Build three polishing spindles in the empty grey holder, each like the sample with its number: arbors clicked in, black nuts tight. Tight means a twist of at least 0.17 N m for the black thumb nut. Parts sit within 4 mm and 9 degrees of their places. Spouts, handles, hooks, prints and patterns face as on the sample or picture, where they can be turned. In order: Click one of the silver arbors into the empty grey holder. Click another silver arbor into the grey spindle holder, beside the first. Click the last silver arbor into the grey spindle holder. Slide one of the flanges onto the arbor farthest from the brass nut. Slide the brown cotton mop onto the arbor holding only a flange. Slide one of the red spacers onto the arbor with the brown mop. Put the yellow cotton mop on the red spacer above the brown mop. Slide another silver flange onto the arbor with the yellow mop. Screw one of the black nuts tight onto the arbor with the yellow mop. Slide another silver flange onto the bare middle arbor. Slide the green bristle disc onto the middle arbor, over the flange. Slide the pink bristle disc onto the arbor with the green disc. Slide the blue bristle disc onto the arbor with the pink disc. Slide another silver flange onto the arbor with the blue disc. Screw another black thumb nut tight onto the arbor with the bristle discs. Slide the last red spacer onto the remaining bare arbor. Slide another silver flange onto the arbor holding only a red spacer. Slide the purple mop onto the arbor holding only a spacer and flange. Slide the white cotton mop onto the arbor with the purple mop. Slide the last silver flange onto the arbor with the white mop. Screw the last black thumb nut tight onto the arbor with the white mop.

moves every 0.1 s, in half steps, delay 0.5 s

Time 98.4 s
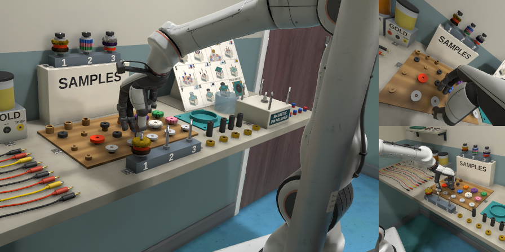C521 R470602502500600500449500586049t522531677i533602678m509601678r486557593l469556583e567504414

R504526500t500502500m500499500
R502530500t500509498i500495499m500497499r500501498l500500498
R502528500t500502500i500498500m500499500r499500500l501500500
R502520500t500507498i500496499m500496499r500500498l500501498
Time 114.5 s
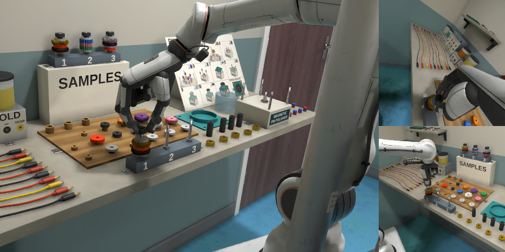C521 R478588475500600500400500490016t521546676i534584678m508583677r485561579l469559572e575505405

R502500500500526500500
R502500500500552500500t503519494i498490497m500492497
R502500500502556500500
R502500500502548500500
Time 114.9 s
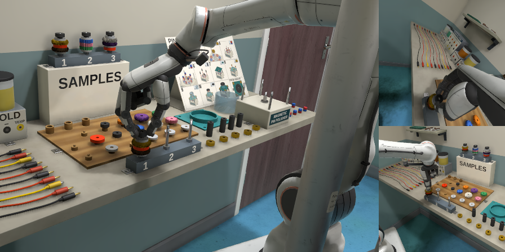C521 R478590475500600500400500490016t521546676i534584678m508582677r485561579l469559572e575505406

R502500500502544500500
R502500500502544500500
R502500500502544500500t502518495
R502500500502544500500
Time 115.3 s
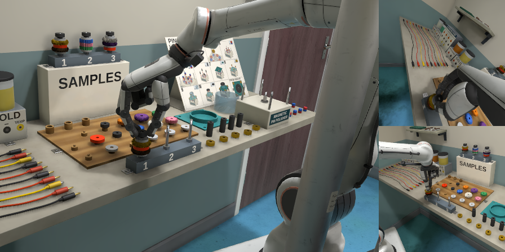C521 R478590475500600499401501514016t521546676i534584678m508582677r485561579l469559572e581506400

R502500500502544498500
R502502500500544498500
R502502500500544500500
R502502500500546500500
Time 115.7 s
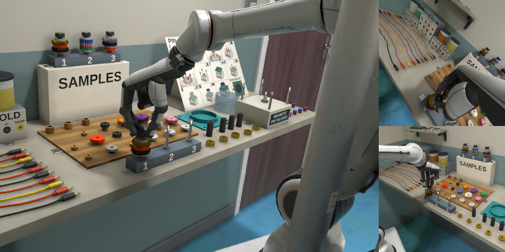C521 R479590475500600499412500547016t522546676i534585678m508582677r485561579l469559572e587507397

R502502500500552498500
R502502500500558496500
R502500500502562498500
R502500500502572498500
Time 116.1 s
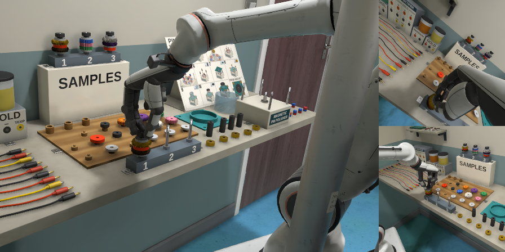C521 R479590475500600499432500573016t522546676i534584678m508582677r485561579l469559572e591508399

R502500500500590498500
R502500502498602496500
R502500502498608496500m500493497
R502500500498610496500
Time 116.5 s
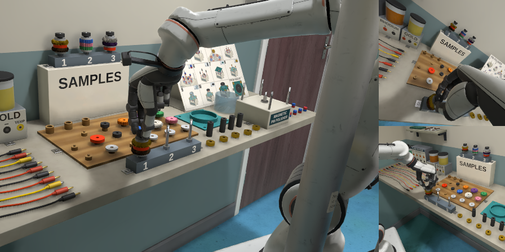C521 R479590474499600500466500594016t522546676i534584678m508582677r485561579l469559572e587506405

R502500500498612498500
R502500500498612498500
R502500500498612498500
R502500500496612498500
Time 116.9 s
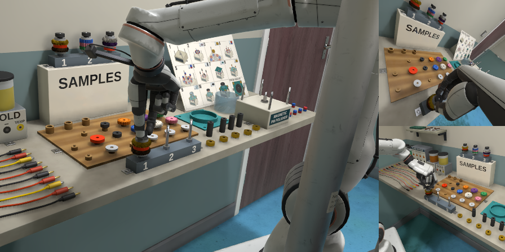C521 R479590474499600500533500594016t521545677i534584678m508581677r485561579l469559572e567504413

R502500500496610500500
R500500500496610500500
R500500500496606500500
R502500500498600502500
